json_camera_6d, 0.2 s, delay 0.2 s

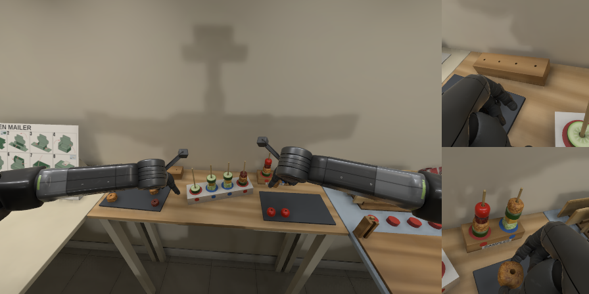R 194 122 594, -23 66 72, 74 -36 56, 19, tips 15 21 125, 15 67 125, 6 44 65, -10 41 58, -21 40 52. L -182 150 634, 27 67 69, 65 41 -65, 34, tips 15 -13 125, 15 -81 126, 6 -43 74, -10 -40 66, -21 -39 60. Base. Camera 547, 0 -84 -54
{"right": {"position": [0.194, 0.122, 0.594], "rotation": [-0.628, -0.662, 0.409, 0.745, -0.359, 0.563], "gripper": 0.019, "thumb": [0.015, 0.021, 0.125], "index": [0.015, 0.067, 0.125], "middle": [0.006, 0.044, 0.065], "ring": [-0.010, 0.041, 0.058], "little": [-0.021, 0.040, 0.052]}, "left": {"position": [-0.182, 0.150, 0.634], "rotation": [0.714, -0.618, 0.329, 0.648, 0.406, -0.645], "gripper": 0.034, "thumb": [0.015, -0.013, 0.125], "index": [0.015, -0.081, 0.126], "middle": [0.006, -0.043, 0.074], "ring": [-0.010, -0.040, 0.066], "little": [-0.021, -0.039, 0.060]}, "base": [0.000, 0.000, 0.000]}

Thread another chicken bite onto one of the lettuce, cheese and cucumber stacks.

{"right": {"position": [0.098, 0.076, 0.601], "rotation": [-0.629, -0.662, 0.408, 0.744, -0.360, 0.562], "gripper": 0.005, "thumb": [0.016, 0.029, 0.123], "index": [0.016, 0.060, 0.124], "middle": [0.006, 0.045, 0.064], "ring": [-0.011, 0.042, 0.057], "little": [-0.021, 0.041, 0.052]}, "left": {"position": [-0.273, 0.142, 0.666], "rotation": [0.855, -0.500, 0.141, 0.412, 0.489, -0.769], "gripper": 0.034, "thumb": [0.015, -0.013, 0.125], "index": [0.015, -0.080, 0.126], "middle": [0.006, -0.043, 0.073], "ring": [-0.010, -0.040, 0.066], "little": [-0.021, -0.040, 0.060]}, "base": [0.000, 0.000, 0.000]}
